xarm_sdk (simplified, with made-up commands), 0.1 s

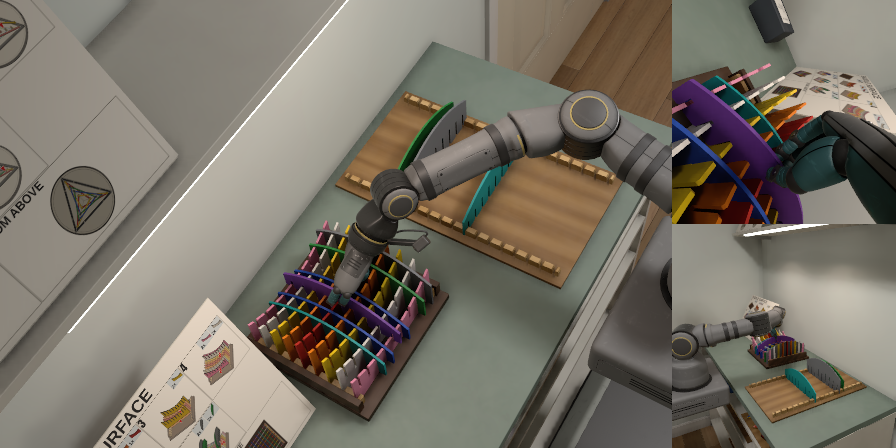R 564 297 116, 31 8 -95, -3 100 7, 0, tips 13 33 104, 18 45 105, 4 46 105. Base. Camera 9 821 1453, 40 -39 -83, -82 -55 -14
arm.set_servo_cartesian([564.2, 297.0, 116.2, 175.7, 18.3, -179.6])
arm.set_gripper_position(0)
arm.move_thumb(12.6, 33.4, 104.2)
arm.move_index(17.9, 45.4, 104.8)
arm.move_middle(3.7, 45.9, 105.2)
base.move(0.0, 0.0, 0.0)

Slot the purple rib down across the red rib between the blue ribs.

arm.set_servo_cartesian([564.3, 297.6, 110.6, 175.7, 18.3, -179.6])
arm.move_thumb(13.4, 43.7, 100.4)
arm.move_index(17.3, 39.1, 102.2)
arm.move_middle(3.9, 42.6, 103.4)
base.move(0.0, -0.2, 0.0)
